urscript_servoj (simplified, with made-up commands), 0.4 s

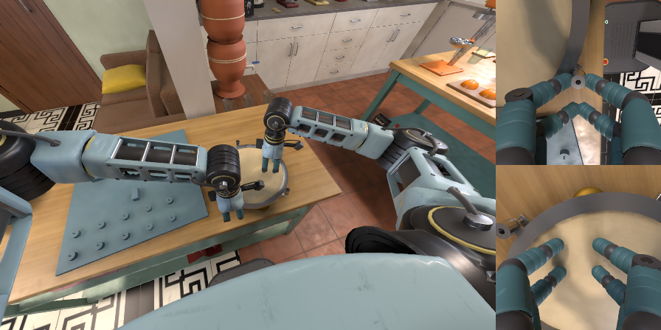R joints 59 52 -66 112 -108 95 79, 433 -204 58, 0 0 -100, -92 40 0, 30, tips 19 -23 131, 19 23 131, -19 24 131, -19 -23 131. L joints 97 10 -106 114 -90 73 -82, 311 -32 64, 0 0 -100, -100 8 0, 9, tips 18 12 130, 19 -13 130, -19 -5 127, -19 6 127. Torso joints 680. Base. Head -18 54. Camera 121 -22 550, 55 -18 -81, -30 -95 0
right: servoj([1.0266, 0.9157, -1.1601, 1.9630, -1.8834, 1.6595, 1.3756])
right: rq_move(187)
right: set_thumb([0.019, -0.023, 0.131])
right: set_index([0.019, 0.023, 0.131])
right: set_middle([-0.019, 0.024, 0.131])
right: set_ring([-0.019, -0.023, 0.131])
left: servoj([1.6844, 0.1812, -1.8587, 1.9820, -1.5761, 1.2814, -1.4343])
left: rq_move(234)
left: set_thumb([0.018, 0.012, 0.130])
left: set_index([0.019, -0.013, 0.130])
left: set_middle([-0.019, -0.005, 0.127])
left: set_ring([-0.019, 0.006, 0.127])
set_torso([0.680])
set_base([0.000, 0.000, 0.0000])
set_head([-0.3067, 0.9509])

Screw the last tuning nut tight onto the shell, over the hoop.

right: servoj([1.0193, 0.9171, -1.1639, 1.9598, -1.8887, 1.6487, 1.3727])
right: rq_move(184)
right: set_thumb([0.019, -0.024, 0.131])
right: set_index([0.019, 0.024, 0.131])
right: set_middle([-0.019, 0.024, 0.132])
right: set_ring([-0.019, -0.023, 0.132])
left: servoj([1.6662, 0.1527, -1.8439, 1.8989, -1.5634, 1.2957, -2.5191])
left: rq_move(255)
left: set_thumb([0.018, 0.000, 0.125])
left: set_index([0.020, 0.006, 0.121])
left: set_middle([-0.019, 0.006, 0.121])
left: set_ring([-0.019, -0.006, 0.121])
